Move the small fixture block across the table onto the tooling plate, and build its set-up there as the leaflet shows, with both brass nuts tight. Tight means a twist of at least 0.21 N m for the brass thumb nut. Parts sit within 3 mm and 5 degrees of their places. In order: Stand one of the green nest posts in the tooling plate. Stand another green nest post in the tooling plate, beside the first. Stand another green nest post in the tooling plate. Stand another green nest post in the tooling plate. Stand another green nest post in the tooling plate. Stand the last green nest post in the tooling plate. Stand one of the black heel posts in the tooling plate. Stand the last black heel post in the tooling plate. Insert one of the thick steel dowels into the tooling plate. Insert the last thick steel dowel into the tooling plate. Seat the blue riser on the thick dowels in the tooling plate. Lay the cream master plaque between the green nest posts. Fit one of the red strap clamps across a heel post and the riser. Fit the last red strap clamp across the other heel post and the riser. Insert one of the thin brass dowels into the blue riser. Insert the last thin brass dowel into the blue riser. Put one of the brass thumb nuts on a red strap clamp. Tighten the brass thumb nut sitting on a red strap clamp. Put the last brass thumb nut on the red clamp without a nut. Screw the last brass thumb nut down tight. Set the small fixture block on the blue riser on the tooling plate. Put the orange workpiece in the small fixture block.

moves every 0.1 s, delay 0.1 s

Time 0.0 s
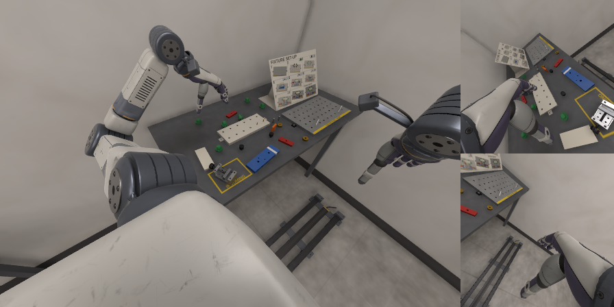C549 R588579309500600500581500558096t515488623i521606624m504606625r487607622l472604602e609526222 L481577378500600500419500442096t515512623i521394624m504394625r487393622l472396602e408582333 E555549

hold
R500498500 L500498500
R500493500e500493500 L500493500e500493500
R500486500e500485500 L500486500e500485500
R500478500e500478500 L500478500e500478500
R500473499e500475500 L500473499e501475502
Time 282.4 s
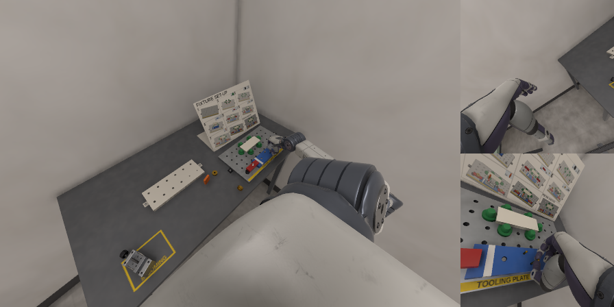C551 R556669397497600506474493596000t518537606i519553608m507543569r490541561l479540555e597606297 L358560192500600500571500430096t515512623i521394624m504394625r487393622l472396602e406573130 E455550

R500505500
hold
hold
hold
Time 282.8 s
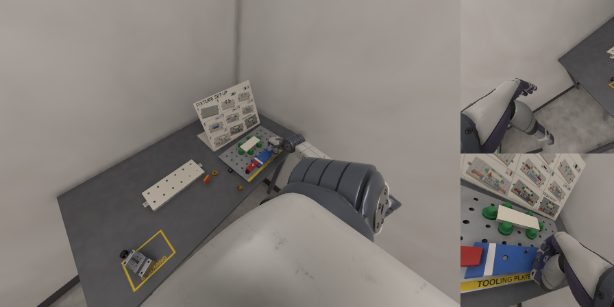C551 R556670397497600506474493596000t518537606i519553608m507543569r490541561l479540555e597607297 L358560192500600500571500430096t515512623i521394624m504394625r487393622l472396602e406572130 E455550

R500500500
hold
hold
R500503500
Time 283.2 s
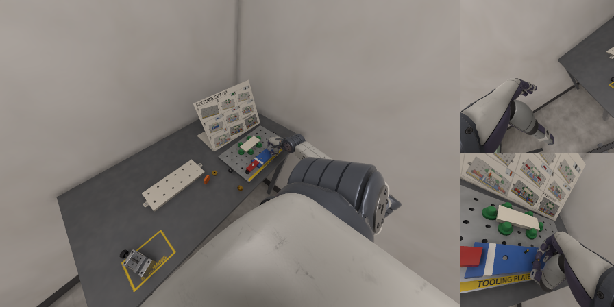C551 R556670397497600507474493596000t518537606i519553608m507543569r490541561l479540555e597607297 L358560192500600500571500430096t515512623i521394624m504394625r487393622l472396602e406573130 E455550

R500506500
R500508500
R500508500t500501500
Ri500499500
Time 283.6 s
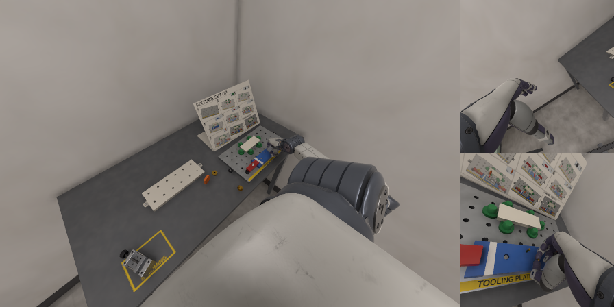C551 R556672397497600507474493596000t518537606i519553608m507543569r490541561l479540555e596607297 L358560192500600500571500430096t515512623i521394624m504394625r487393622l472396602e406573130 E455550

Rt500499500i500501500
Rt500497500i500503500
Rt500495500i499505499
hold
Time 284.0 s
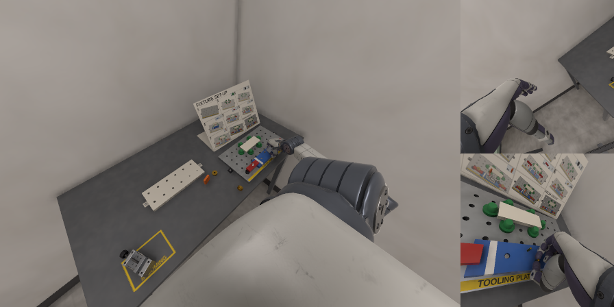C551 R556673397497600507474493596000t517534606i519555608m507543569r490541561l479540555e596608297 L358560192500600500571500430096t515512623i521394624m504394625r487393622l472396602e406573130 E455550

Rt500499500i499505500m500500502r500500502l500500502
Rt500501500r500499503
Rm500499503
Rm499500503r500500502l500500502
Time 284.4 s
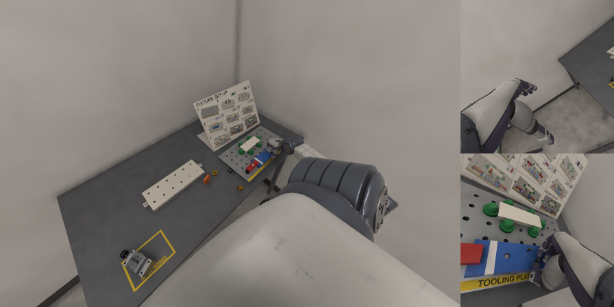C551 R556673397497600507474493596004t517533606i518561608m507543571r490541563l478540557e596608297 L358560192500600500571500430096t515512623i521394624m504394625r487393622l472396602e406573130 E455550

Rm499501503r500500502
Rm500501502
Rl501499501
Rr500500501
R500497500
R500492500
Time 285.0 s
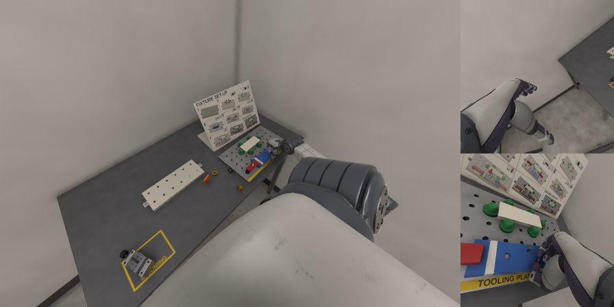C551 R556673397497600507474493596004t517533606i518561608m507544574r490540566l479539559e596608297 L358560192500600500571500430096t515512623i521394624m504394625r487393622l472396602e406573130 E455550

R500483500
R500475500
R500468500
R500464500
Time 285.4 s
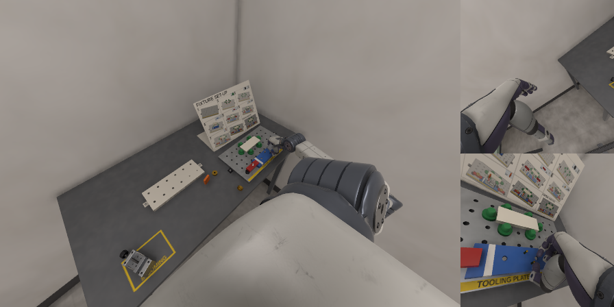C551 R556667397496600507474493596004t517533606i518561608m507544574r490540566l479539560e598606297 L358560192500600500571500430096t515512623i521394624m504394625r487393622l472396602e406573130 E455550

R500466500
R500473500
R500484500
hold
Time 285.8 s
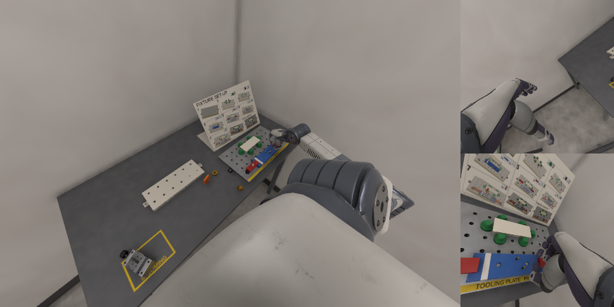C551 R556656397497600507474493596004t517533606i518561608m507544574r490540566l479539560e601602297 L358560192500600500571500430096t515512623i521394624m504394625r487393622l472396602e406573130 E455550

hold
hold
hold
Rt501497504i499504506
Rt500485514i497518515
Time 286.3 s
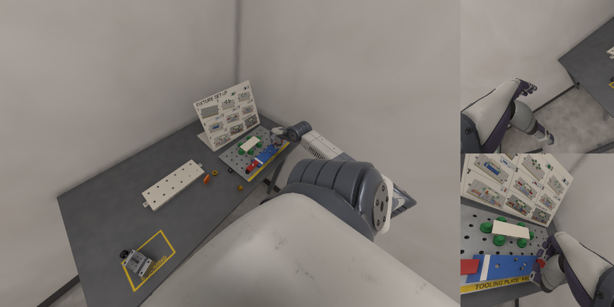C551 R556653397497600506474493596005t517533607i518561608m507544574r490540566l479539560e601601297 L358560192500600500571500430096t515512623i521394624m504394625r487393622l472396602e406573130 E455550

Rt500471518i497534516
Rt499464512i499534509
Rt499472503i500525500
Rt498483498
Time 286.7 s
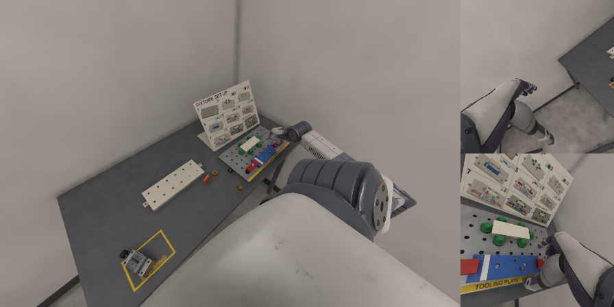C551 R556653397497600507474493596049t518505625i515595626m507544574r490540566l479539560e601601297 L358560192500600500571500430096t515512623i521394624m504394625r487393622l472396602e406573130 E455550

hold
hold
hold
R495499495499497501500t500510502i500495502
R490498488497494503500t500517502i500489502
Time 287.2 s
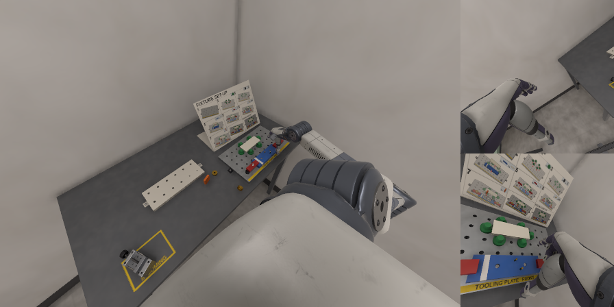C551 R556653397497600507474493596072t515488623i515606624m507544574r490540566l479539560e601601297 L358560192500600500571500430096t515512623i521394624m504394625r487393622l472396602e406573130 E455550

R482496479494490504500i500489501
R476495472492487505500t499510500i500488500
R470494466491485506500t499509499i500489499
R469494465490484506500t500510499i500488500
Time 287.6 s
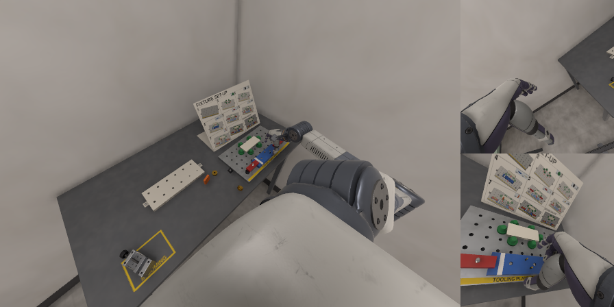C551 R549652390492600499463498593048t515505625i515592625m507544574r490540566l479539560e604598296 L358560192500600500571500430096t515512623i521394624m504394625r487393622l472396602e406573130 E455550

R468495464490483507500t500511500i500487500
R468497465490483508500t500503500i500496500r500500499
R469499465490483509500t500503500i500496500m500500497r500500497l500500498e502494505
R469500466490483509500t500502500i500497500m499500500r499500500l500500501
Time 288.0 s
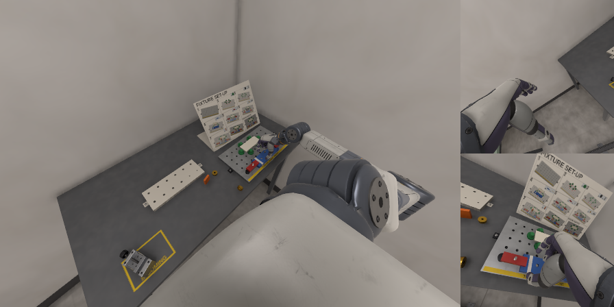C551 R537650375485598484444504582030t515516624i515578625m507544574r490540566l479539559e606595296 L358560192500600500571500430096t515512623i521394624m504394625r487393622l472396602e406573130 E455550

R470501467491484509500t500503500m500500501r500500501l500500501
R470503467491484510500i500497500m500500501r500500501l500500501
R470504467491484511500t500504500i500496500m500500498r500500498l500500498
R471507469491484511500t500502500i500498500m499500500r499500500l500500499
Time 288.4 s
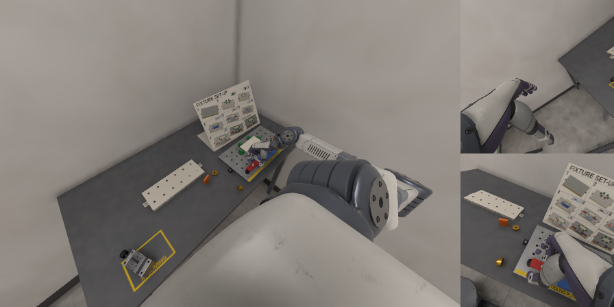C551 R526650363480593471428506569027t515518624i515575625m506544574r490540566l479539560e605595298 L358560192500600500571500430096t515512623i521394624m504394625r487393622l472396602e406572130 E455550

R474517472492486510500t500501500i500501500m500500501r500500501l500500501
R477528476494488509500t500499500l500500501
R485537484496492506500
R493540493
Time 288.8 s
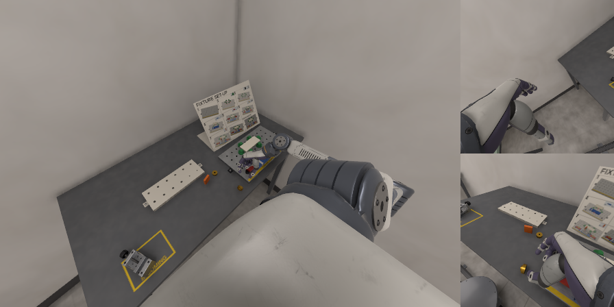C551 R514656349474585454414501551024t515520624i515574625m506543574r490540566l478539560e601601300 L358560192500600500571500430096t515512623i521394624m504394625r487393622l472396602e406572130 E455550

R499535499
R501526500
R501514500
hold
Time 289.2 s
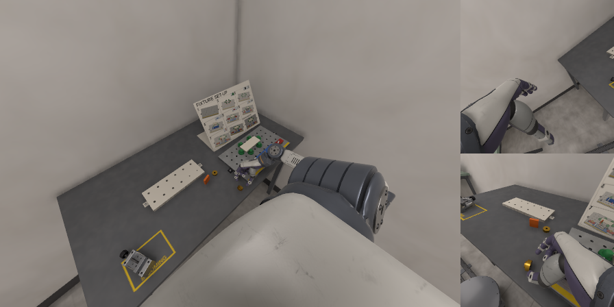C551 R513669347474584452412500548025t515519624i515575625m506544574r490540566l478539560e595607299 L358560192500600500571500430096t515512623i521394624m504394625r487393622l472396602e406572130 E455550

R500501500
hold
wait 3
R499503498
R498507496
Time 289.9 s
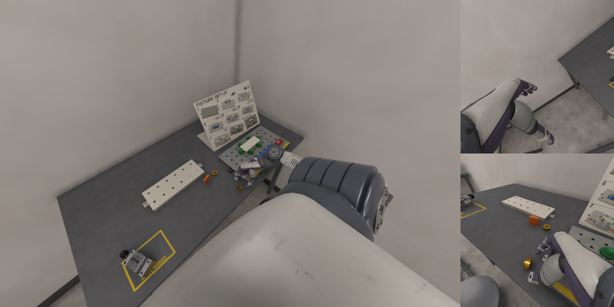C551 R513670347474584452412500548025t515519624i515575625m506544574r490540566l478539560e595608299 L358560192500600500571500430096t515512623i521394624m504394625r487393622l472396602e406572130 E455550

R497511494
R496511494
R497511494
R497509495
